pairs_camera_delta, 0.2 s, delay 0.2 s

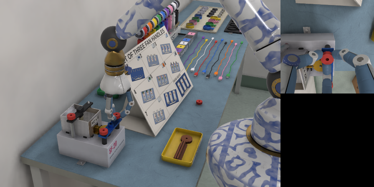R -76 65 1074, 0 87 49, 60 40 -70, 20, tips 0 -18 146, 15 9 146, -16 8 146. Base. Camera 714, 0 -87 -49

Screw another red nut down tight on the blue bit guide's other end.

position x=+0 y=+1 z=+1 rotation rx=+0.0 ry=+15.7 rz=+8.8 grip=-15 thumb thumb_x=+0 thumb_y=+12 thumb_z=-6 index index_x=-15 index_y=-10 index_z=-9 middle middle_x=+16 middle_y=-9 middle_z=-9 | base forward=+0 left=+0 turn_left=+0.0
